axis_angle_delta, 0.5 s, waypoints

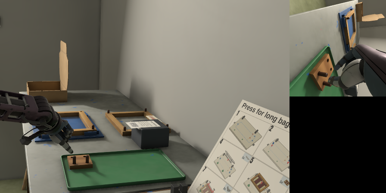R 479 -225 69, 60 8 -80, -14 99 0, 8, tips 12 24 105, 13 54 106, 5 36 62, -8 34 55, -18 33 50. Base. Camera 456 -1288 474, 23 95 -22, 97 -22 5

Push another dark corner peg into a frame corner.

position: 1.4 0.4 -3.0; rotation: 0.54 -0.84 -0.03 0.7; gripper: 0.8; thumb: 0.0 0.0 0.0; index: -0.1 0.0 0.0; middle: 0.0 0.0 0.0; little: 0.0 0.0 -0.1
base: 0.0 0.0 0.0
